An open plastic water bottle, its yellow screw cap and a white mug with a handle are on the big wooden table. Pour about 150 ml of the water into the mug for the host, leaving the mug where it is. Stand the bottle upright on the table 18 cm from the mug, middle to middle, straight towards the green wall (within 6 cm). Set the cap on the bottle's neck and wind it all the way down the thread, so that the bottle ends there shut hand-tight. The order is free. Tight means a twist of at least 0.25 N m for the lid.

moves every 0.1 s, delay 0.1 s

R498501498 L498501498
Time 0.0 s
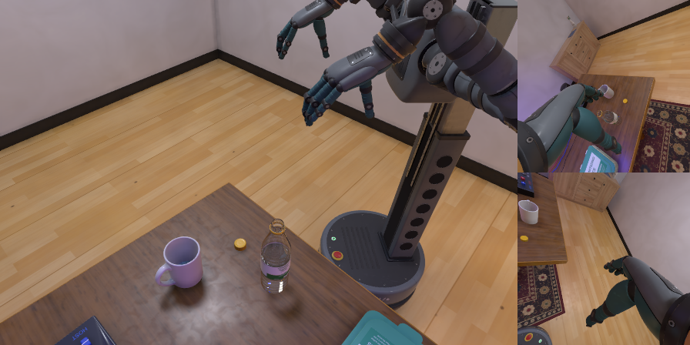C542 R531605482500600500400500498096t515488623i521606624m504606625r487607622l472604602e555561548 L540597398500600500600500503096t515512623i521394624m504394625r487393622l472396602e614587380

L494505493503499501500
R499501499 L487511483507497503500
R498502498 L482518474510495505500
L480522470512494507500
L480525470513493508500
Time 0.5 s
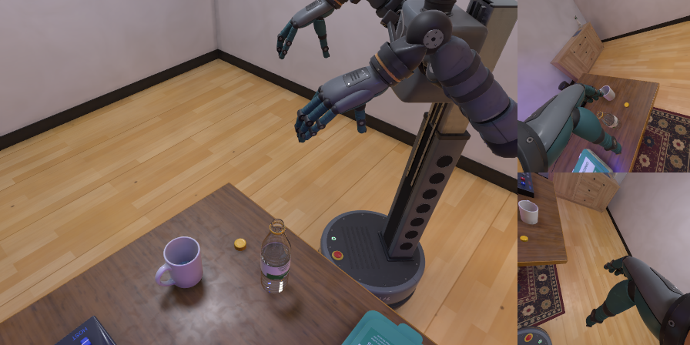C542 R532605482499600500400499498096t515488623i521606624m504606625r487607622l472604602e555561548 L535602391493599511599506509096t515512623i521394624m504394625r487393622l472396602e610598378

L482527470514492507500
L486527471514492507500
L489527472514492507500
L491528473514492507500
L492529474513493508500
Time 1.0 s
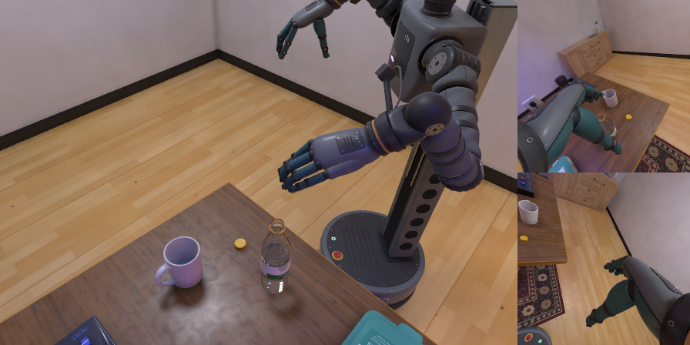C542 R531605483499600500400499498096t515488623i521606624m504606625r487607622l472604602e555561548 L527616377476590536595515526096t515512623i521394624m504394625r487393622l472396602e600624383

L494529476513493508500
R498501498 L495529478514492507500
L496529479514492507500
L497529481514493507500
L498528483514493507500
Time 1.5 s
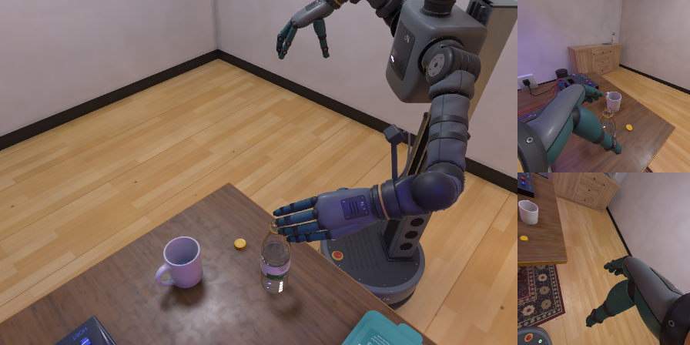C542 R531605482500600500400500498096t515488623i521606624m504606625r487607622l472604602e555561548 L524631366457573553588519544096t515512623i521394624m504394625r487393622l472396602e599637390

L499528484514492507500
L500529485513492507500
L500529487513493508500
L500528489514493508500
L500527490514493507500
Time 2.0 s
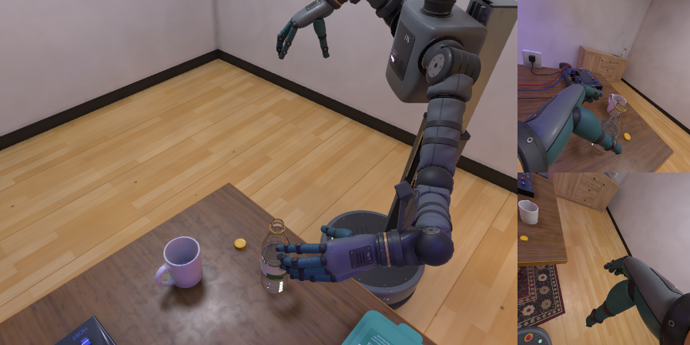C542 R531605482500600500400500498096t515488623i521606624m504606625r487607622l472604602e555561548 L524646359438547563576517563096t515512623i521394624m504394625r487393622l472396602e598646398

L500526492514493507500
L499524493513493507500
L498522495511494506500
L498519496509495505500
L497519498507496503500
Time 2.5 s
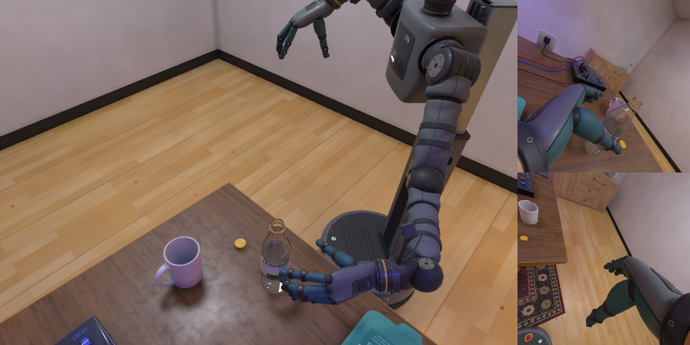C542 R531605482500600500400500498096t515488623i521606624m504606625r487607622l472604602e555561548 L524657357426523563566510574096t515512623i521394624m504394625r487393622l472396602e597651403

L495521499
L495518499
hold
hold
L498503497
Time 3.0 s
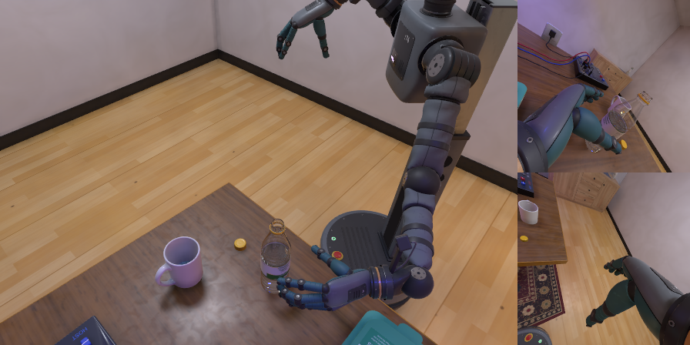C542 R531605482500600500400500498096t515488623i521606624m504606625r487607622l472604602e555561548 L523662358424521562565508576096t515512623i521394624m504394625r487393622l472396602e596651404

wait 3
L497505495
hold
L497504496
hold
hold
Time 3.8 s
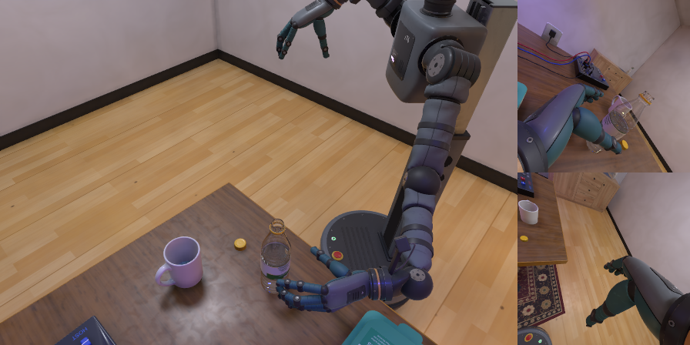C542 R531605482500600500400500498096t515488623i521606624m504606625r487607622l472604602e555561548 L523663357425521562565508576096t515512623i521394624m504394625r487393622l472396602e595651404

L493505502t500499500i500501500m500501500r500502500l500501501
L487507507t500494502i500503501m500502500r500505500l500503502
L482508511t500499500i500501500r500502500l500501501
L480509513t500493501i500505501r500505500l500504502
L480509513t500484503i500510503m500503501
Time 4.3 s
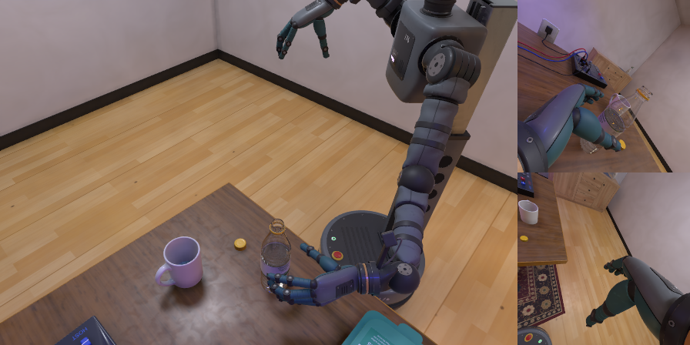C542 R531605482500600500400500498096t515488623i521606624m504606625r487607622l472604602e555561548 L516665363425521562565508576096t515508624i521398625m504396625r488397622l472399604e593653408

L482509512t500495500i500506500m500505500r500504500l500503501
L484509511r500504500l500501500
L485508509t500502498m500506499r500505500l500502501
L487507506t500499500i500502500m500505500r500505500
L489506505t500498500i500503500m500505500
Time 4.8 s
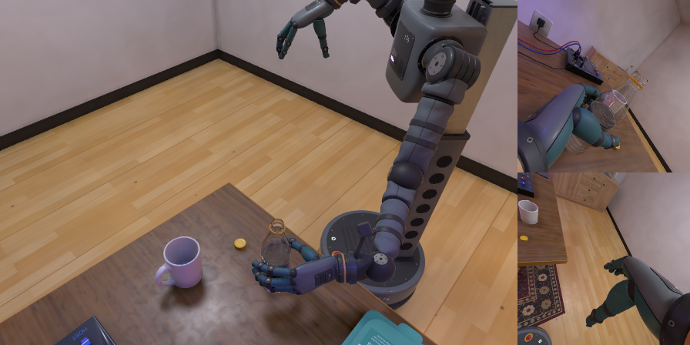C542 R531605482500600500400500498096t515488623i521606624m504606625r487607622l472604602e555561548 L509667370425521562565508576083t515501624i521404625m504403625r488404622l473406608e590655413

Lt500494500i500504500m500501500
Lt500489500i500505500m500501500
Lt500501500i500499500m500502500
Lt500498500i500505500m500505500r500505500l500504502
Lt500497500m500505500
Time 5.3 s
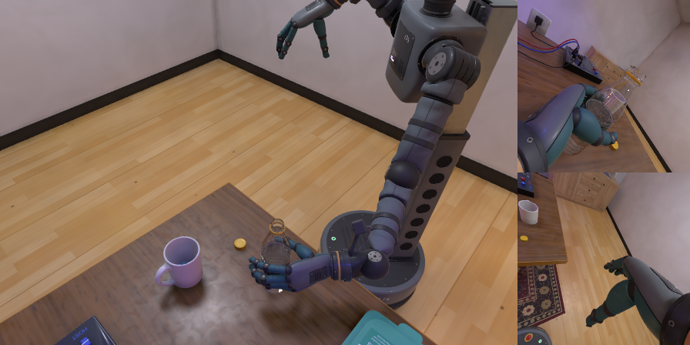C542 R531605482500600500400500498096t515488623i521606624m504606625r487607622l472604602e555561548 L507668371425521562565508576072t515496625i521409625m504407625r488408622l473407608e588655414

Lt500496500m500505500r500505500l500504501
Lt500496500i500505500m500505500r500505500l500506501
Lt500497500i500505500m500505500r500505500l500506500
Lt500497500i500505500m500505500r500505500l500505500
Lt500496500i500505500m500505500r500505500l500504500
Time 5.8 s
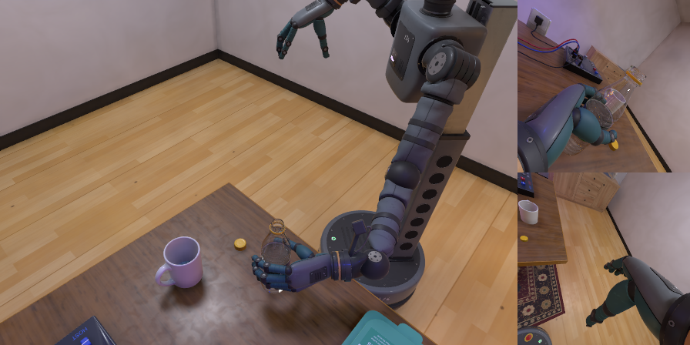C542 R531605482500600500400500498096t515488623i521606624m504606625r487607622l472604602e555561548 L507668371425521562565508576057t515489625i521418625m504415625r488416622l473416609e588655414

Li500505500m500505500r500505500l500505500
Lt500496500i500505500m500505500r500505500l500505500
Lt500496500i500505500m500505500r500505500l500505500
Lt500496500i500505500m500505500r500505500l500499500
L498504498t500501500i500499500m500505500r500505500
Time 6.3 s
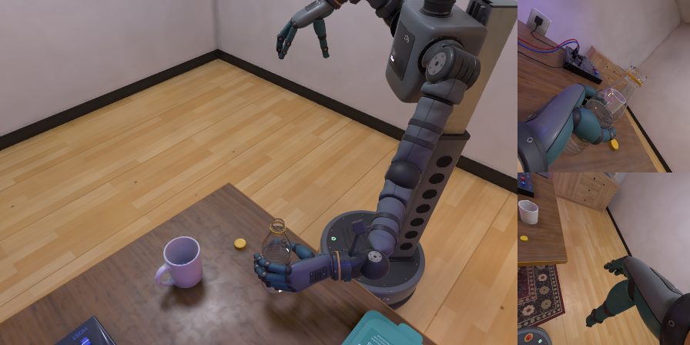C542 R531605482500600500400500498096t515488623i521606624m504606625r487607622l472604602e555561548 L507668371425521562565509576047t515485625i521424625m504423625r488423622l472421609e588655414

Li500499500m500505500r499500500
Lm500505500
Lm500502500
Lt500486498i500507499m500502499r501502500l500501500
Lt502472494i500514497m500506498r501504499
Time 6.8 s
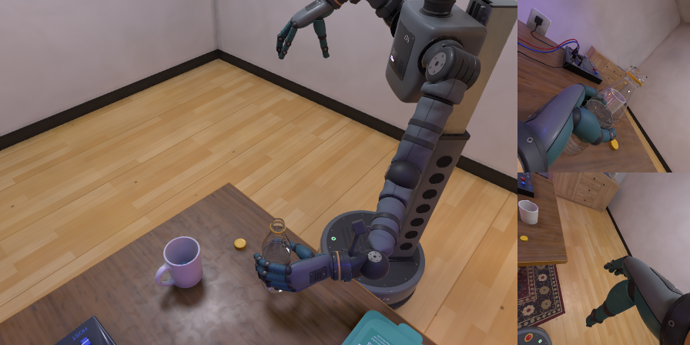C542 R531605482500600500400500498096t515488623i521606624m504606625r487607622l472604602e555561548 L507668371425521562565509576044t515485624i521424625m504427625r487424622l473420609e588655414

Lt503464490i500518496m500510497r501505499l500502500
L498503497t502469491r500506499l500502500
Lt502469491i499518496m500512496r500506499l500503500
Lm500512496r500506499
Lr500506499l500503500
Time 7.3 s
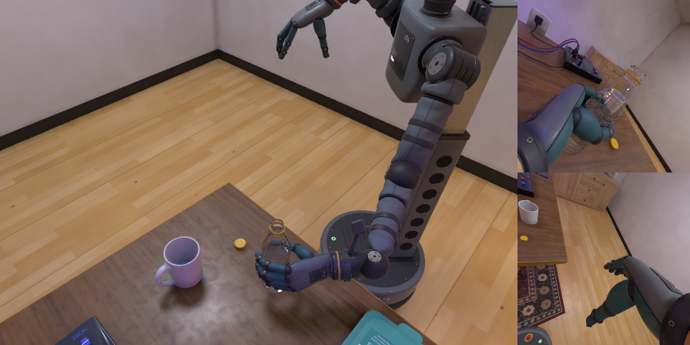C542 R531605482500600500400500498096t515488623i521606624m504606625r487607622l472604602e555561548 L507668371425521562565509576036t516479623i521428624m504428625r487425621l473421609e588655414

hold
L498498497
L496490496
L494486495498498498500
L493487494494496494500
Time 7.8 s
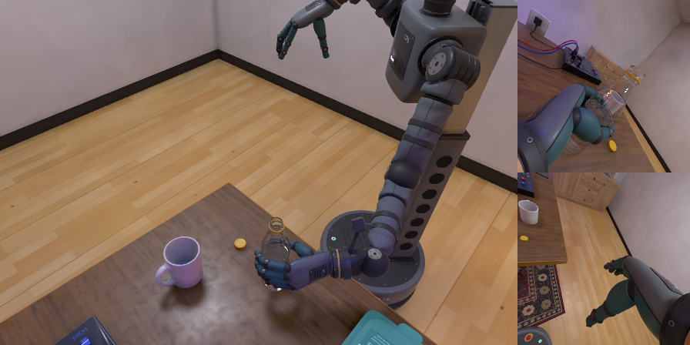C542 R531605482500600500400500498096t515488623i521606624m504606625r487607622l472604602e555561548 L506664370424523561564509576035t516479623i520428624m504429625r487426621l472422609e588655414

L491491493491494491500
L489492491489493491500
L487494490488493491500t501470491r501506499l501503500
L486496489488494490500
L485498489488494490500
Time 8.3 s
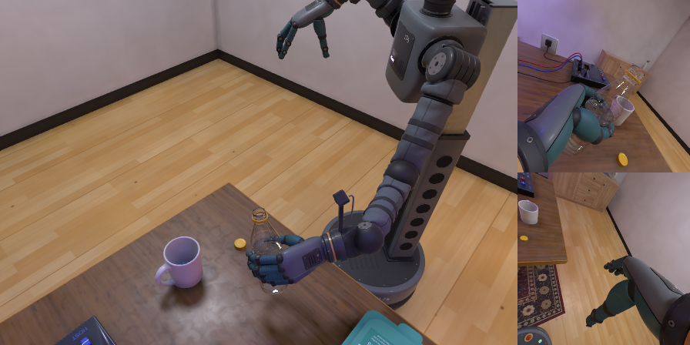C542 R531605482500600500400500498096t515488623i521606624m504606625r487607622l472604602e555561548 L501660366424547545556514581035t516479623i520428624m504429625r487426621l472423609e587655414

L485499488487493491500
L484500487487493491500
L483502487487494491500
L483504487487494491500
L483505487486494491500
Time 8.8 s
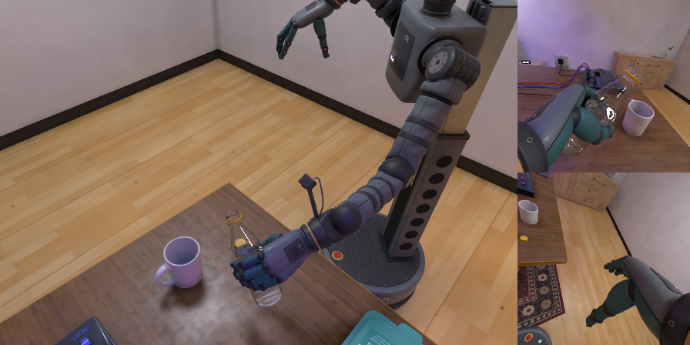C542 R531605482500600500400500498096t515488623i521606624m504606625r487607622l472604602e555561548 L493660360429566524550524583035t516479623i520428624m504429625r487426621l472423609e583652413

L482506488486495492500
L482507489486495492500t500470491i500516497r500506499l502502500
L483507489486495492500
L484508489485496492500
L484510490485496493500
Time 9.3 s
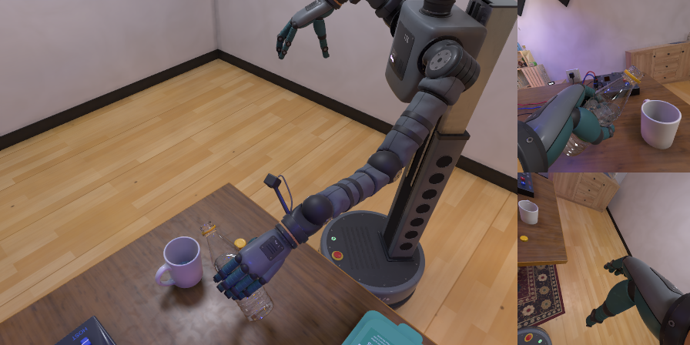C542 R531605482500600500400500498096t515488623i521606624m504606625r487607622l472604602e555561548 L485663354439579497547539579036t516479623i520428624m504429625r487426622l473423609e576648414

L485510491485496493500
L486510493485496493500
L488510493486497493500
L490511495488498493500
L491510496490499492500
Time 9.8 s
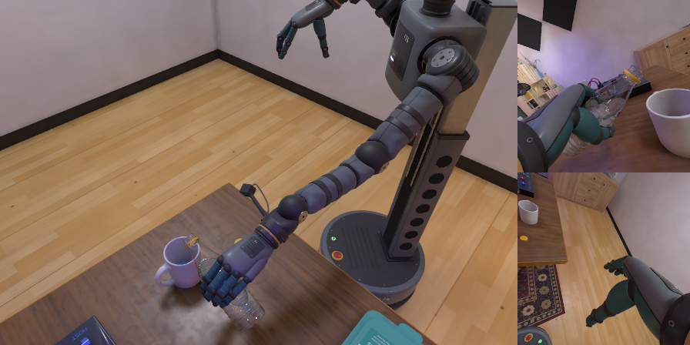C542 R531605482500600500400500498096t515488623i521606624m504606625r487607622l472604602e555561548 L479668349451582469548554569036t516479623i520428624m504429625r487426622l473423609e567642417

L493510497493500492500
L494508496494500493500t499469491l500501500
L495507497496500495500t502466490i500518496m501511497r501505499l499502500
hold
L496503497499499499500
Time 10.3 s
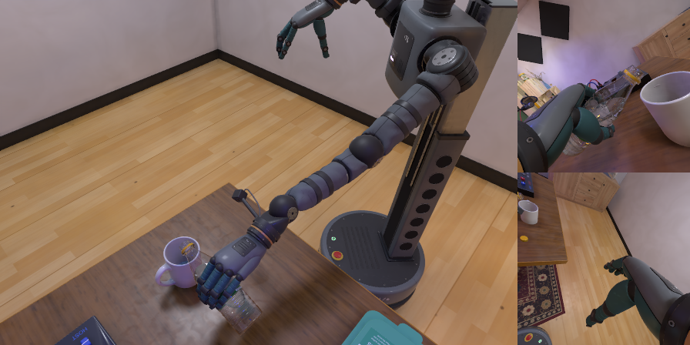C542 R531605482500600500400500498096t515488623i521606624m504606625r487607622l472604602e556561548 L478671349459583462554555564035t517479623i520428624m504429625r487426622l472423609e564639418

hold
hold
hold
hold
hold
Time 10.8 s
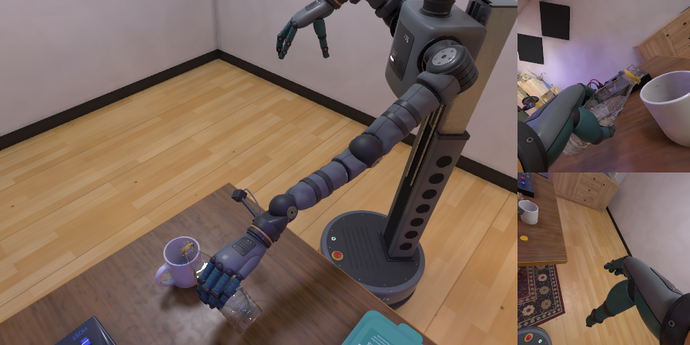C542 R531605482500600500400500498096t515488623i521606624m504606625r487607622l472604602e556561548 L478671349459583462553556564035t517479623i520429624m504429625r488426622l472423609e564639418

hold
hold
hold
hold
hold
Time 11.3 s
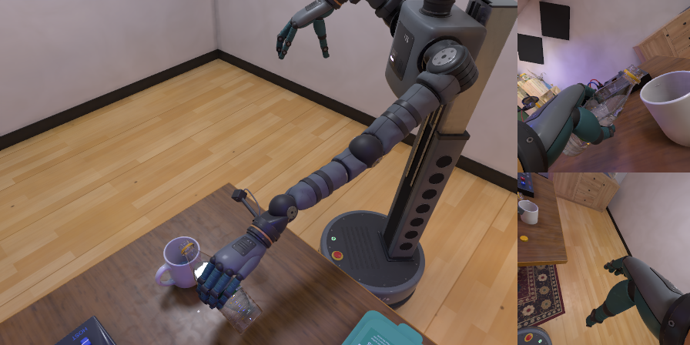C542 R531605482500600500400500498096t515488623i521606624m504606625r487607622l472604602e556561548 L478671349459583462553556564035t517479623i520429624m504429625r488426622l472423609e564639418

hold
hold
L495502497496501497500
L494500498493501494500
L495499498493500493500
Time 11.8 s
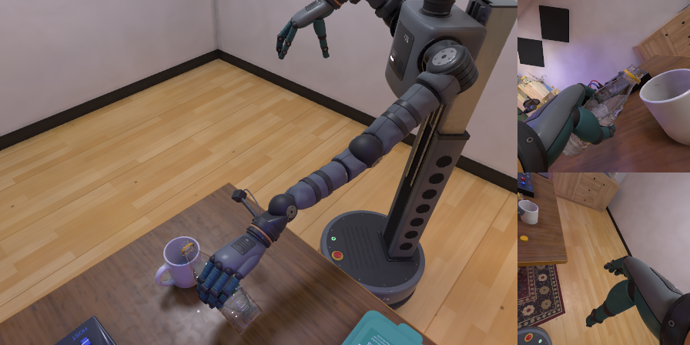C542 R531605482500600500400500498096t515488623i521606624m504606625r487607622l472604602e555561548 L478670349462582458557557560035t517479623i520429624m505429625r488426622l472423609e563639419

L496498497493500493500
L496499496494500493500
L495499496494500494500
L495499497495500495500
L495500498496500495500
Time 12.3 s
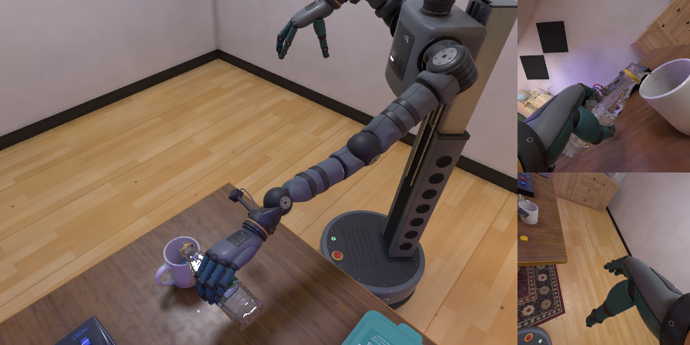C542 R531605482500600500400500498096t515488623i521606624m504606625r487607622l472604602e556561548 L479668349471581449563556554035t517479623i521429624m505429625r488426622l472423609e562638419

L495501497497499496500
L495502497498499498500
L495502497498500499500
L495502497499500498500
L495502497499500498500
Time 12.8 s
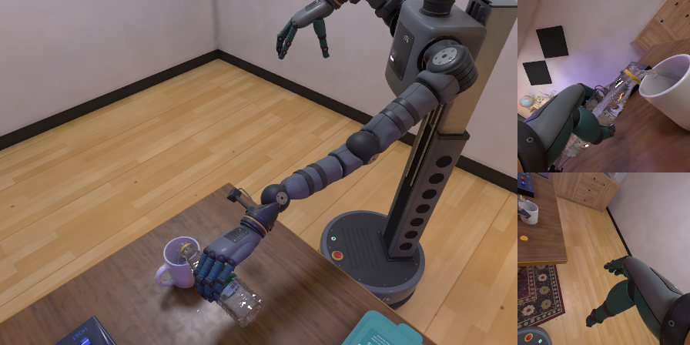C542 R531605482500600500400500498096t515488623i521606624m504606625r487607622l472604602e555561548 L479667349475580445565555552035t517479623i521429624m505429625r488426622l472423609e562637420

L495501497498500498500
hold
L495502498499500499500
L495502498499500498500
L495502497499500498500
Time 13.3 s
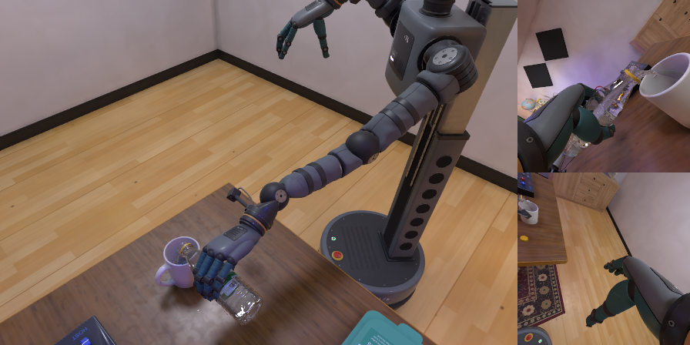C542 R531605482500600500400500498096t515488623i521606624m504606625r487607622l472604602e556561548 L479666349477579443567555550035t517479623i521429624m505429625r488426622l472423609e562637420

L495502497499500499500
hold
hold
L495504497
hold
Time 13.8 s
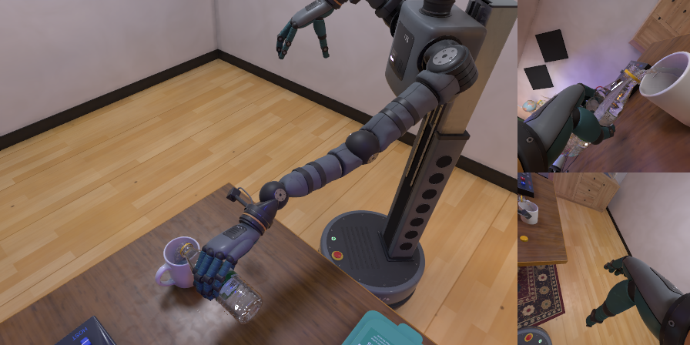C542 R531605482500600500400500498096t515488623i521606624m504606625r487607622l472604602e555561548 L479666349478579443567555549035t517479623i521429624m505429625r488426622l472423609e562637420

hold
hold
hold
hold
hold
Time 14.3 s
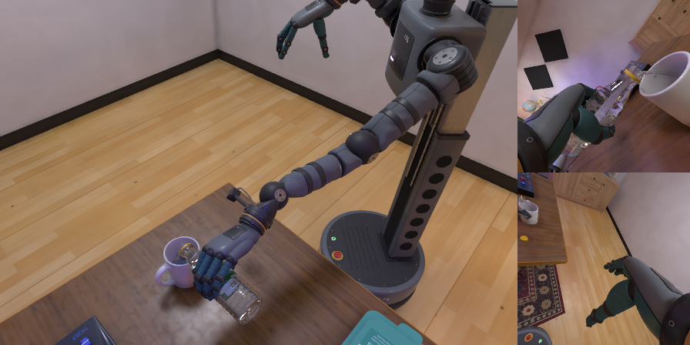C542 R531605482500600500400500498096t515488623i521606624m504606625r487607622l472604602e555561548 L479666349478579443567555549035t517479623i521429624m505429625r488426622l472423609e562637420

hold
hold
hold
hold
hold
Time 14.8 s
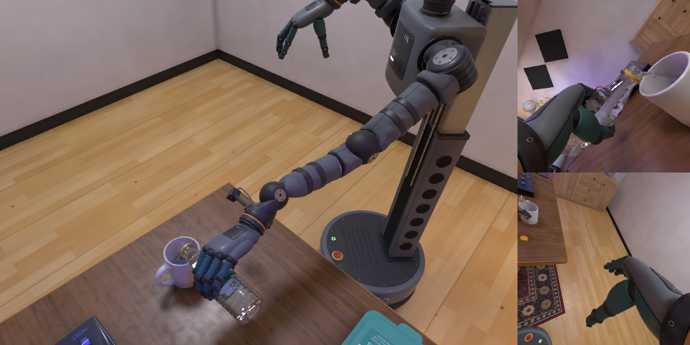C542 R531605482500600500400500498096t515488623i521606624m504606625r487607622l472604602e555561548 L479666348478579443567555549035t517479623i521429624m505429625r488426622l472423609e562637420

hold
hold
hold
L495506497503500503500
L495508497506499506500
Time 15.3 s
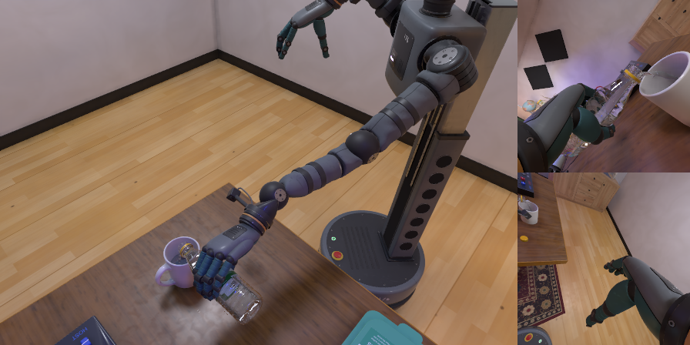C542 R531605482500600500400500498096t515488623i521606624m504606625r487607622l472604602e555561548 L479666349476580444566555551035t517479623i521429624m505429625r488426622l472423609e562637420

L496510497507499507500
L495511497508500508500
L495511497509500509500
L495510498508500508500
L495507498504500504500
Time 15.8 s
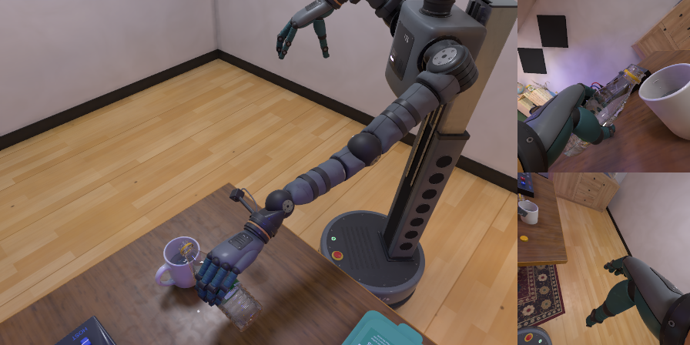C542 R531605482500600500400500498096t515488623i521606624m504606625r487607622l472604602e555561548 L478670349463583457557556559035t517479623i521429624m505429625r488426622l472423609e563639419

hold
hold
hold
hold
hold
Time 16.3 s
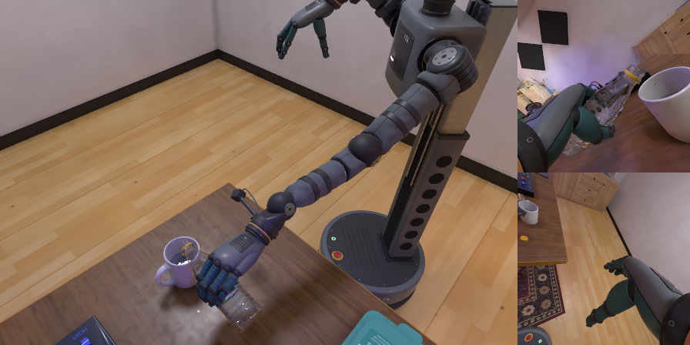C542 R531605482500600500400500498096t515488623i521606624m504606625r487607622l472604602e555561548 L478670349463582458557556560035t517479623i521429624m505429625r488426622l472423609e563639419

hold
hold
hold
hold
hold
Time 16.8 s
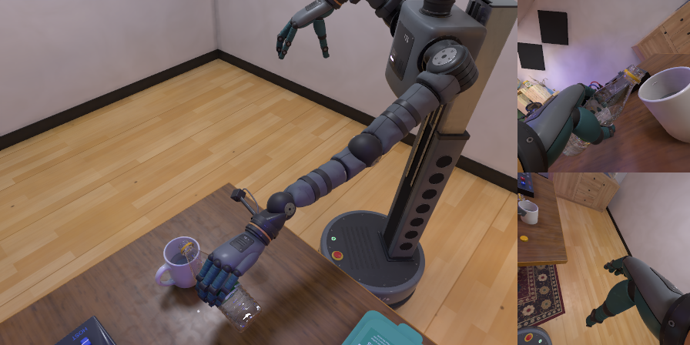C542 R531605482500600500400500498096t515488623i521606624m504606625r487607622l472604602e555561548 L478670349463583458557556560035t517479623i521429624m505429625r488426622l472423609e563639419

hold
hold
hold
hold
hold
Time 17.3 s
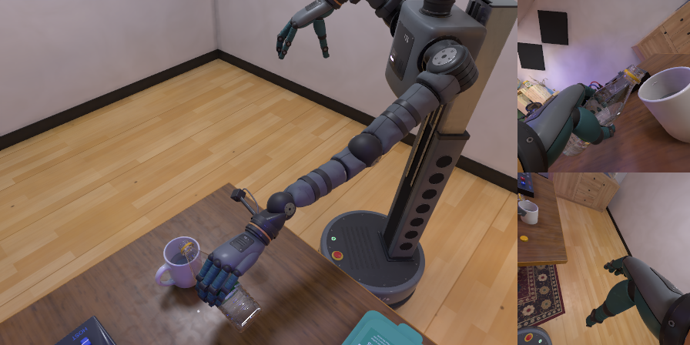C542 R531605482500600500400500498096t515488623i521606624m504606625r487607622l472604602e555561548 L478670349463583458557556560035t517479623i521429624m505429625r488426622l472423609e563639419

hold
hold
L495501496497499497500
L495499496494499493500
L495498496492500492500
